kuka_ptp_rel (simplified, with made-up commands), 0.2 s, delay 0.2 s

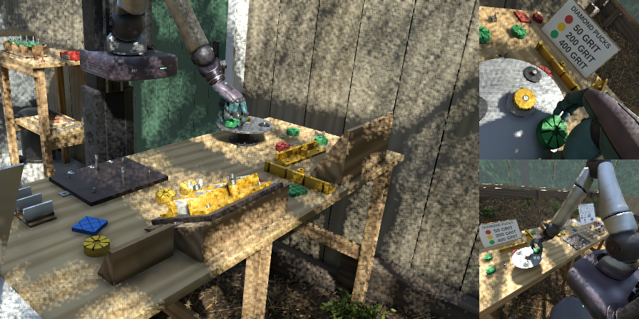R joints 14 48 36 124 33 -28 -53, 466 154 90, 0 0 -100, 93 36 0, 52, tips 14 11 124, 25 78 125, 7 77 125, -11 42 56, -22 42 51. Torso joints 752. Base. Camera 1492 -846 501, -65 67 -36, 70 72 7

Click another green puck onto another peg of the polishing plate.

PTP_REL {A1 -8.86, A2 -2.48, A3 -5.23, A4 -4.79, A5 9.84, A6 4.22, A7 -4.49}
GRIP(79.1)
SET_thumb({thumb_x 1.0, thumb_y 0.9, thumb_z -0.3})
SET_index({index_x -0.4, index_y -1.2, index_z 0.2})
SET_little({little_x 1.3, little_y -2.0, little_z 3.6})
